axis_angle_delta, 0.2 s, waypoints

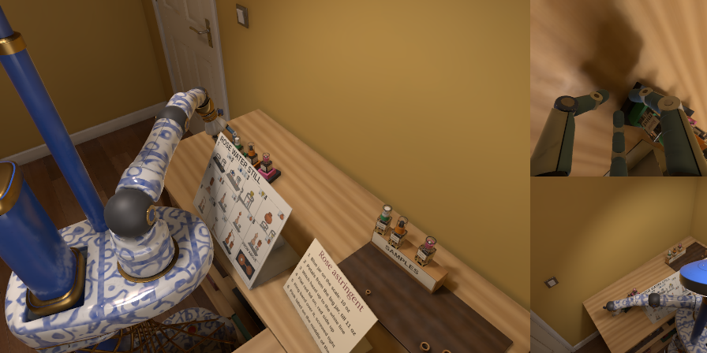R 384 570 43, 30 -12 -95, 50 -83 26, 33, tips 0 -24 147, 22 13 146, -21 12 147. Base. Camera 217 -645 978, 19 71 -68, 96 -29 -4

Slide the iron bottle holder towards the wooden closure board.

position: 0.3 -0.2 -0.6; gripper: 2.4; thumb: 0.0 0.5 0.0; index: -0.4 -0.2 0.0; middle: 0.5 -0.3 0.0
base: 0.0 0.0 0.0
